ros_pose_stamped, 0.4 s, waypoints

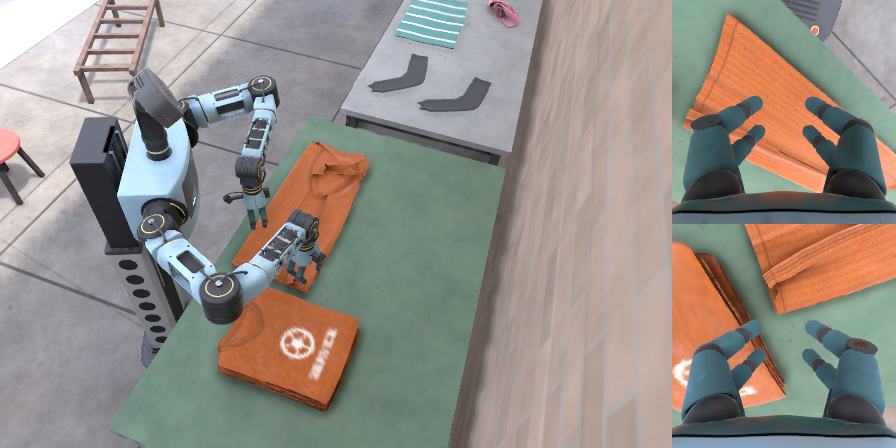R 447 -215 117, 5 2 -100, 72 70 5, 44, tips 19 -31 131, 19 30 131, -19 30 131, -19 -30 131. L 298 -2 116, 3 -2 -100, -19 98 -3, 43, tips 18 30 131, 19 -30 131, -19 -30 131, -19 30 131. Base. Camera 402 -1081 1366, 9 64 -76, 100 -9 4
right_pose: {position: {x: 0.4466, y: -0.2154, z: 0.1166}, orientation: {x: 0.390, y: 0.920, z: 0.018, w: 0.017}}
right_gripper: {position: 0.0442}
right_thumb: {thumb_x: 0.0186, thumb_y: -0.0305, thumb_z: 0.1309}
right_index: {index_x: 0.0186, index_y: 0.0299, index_z: 0.1308}
right_middle: {middle_x: -0.0186, middle_y: 0.0296, middle_z: 0.1310}
right_ring: {ring_x: -0.0186, ring_y: -0.0300, ring_z: 0.1309}
left_pose: {position: {x: 0.2980, y: -0.0023, z: 0.1163}, orientation: {x: -0.095, y: 0.995, z: -0.012, w: 0.014}}
left_gripper: {position: 0.0433}
left_thumb: {thumb_x: 0.0183, thumb_y: 0.0296, thumb_z: 0.1310}
left_index: {index_x: 0.0186, index_y: -0.0298, index_z: 0.1309}
left_middle: {middle_x: -0.0186, middle_y: -0.0301, middle_z: 0.1309}
left_ring: {ring_x: -0.0186, ring_y: 0.0302, ring_z: 0.1309}
base: {forward: 0.0000, left: 0.0000, turn_left: 0.000}

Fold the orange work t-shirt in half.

right_pose: {position: {x: 0.4275, y: -0.1967, z: 0.1075}, orientation: {x: 0.248, y: 0.969, z: 0.006, w: 0.002}}
right_gripper: {position: 0.0441}
right_thumb: {thumb_x: 0.0193, thumb_y: -0.0301, thumb_z: 0.1309}
right_index: {index_x: 0.0186, index_y: 0.0300, index_z: 0.1308}
right_middle: {middle_x: -0.0186, middle_y: 0.0298, middle_z: 0.1310}
right_ring: {ring_x: -0.0186, ring_y: -0.0302, ring_z: 0.1308}
left_pose: {position: {x: 0.2521, y: -0.0879, z: 0.1074}, orientation: {x: 0.170, y: 0.985, z: -0.002, w: 0.003}}
left_gripper: {position: 0.0439}
left_thumb: {thumb_x: 0.0183, thumb_y: 0.0298, thumb_z: 0.1310}
left_index: {index_x: 0.0186, index_y: -0.0304, index_z: 0.1309}
left_middle: {middle_x: -0.0186, middle_y: -0.0309, middle_z: 0.1317}
left_ring: {ring_x: -0.0186, ring_y: 0.0311, ring_z: 0.1316}
base: {forward: 0.0000, left: 0.0001, turn_left: 0.000}
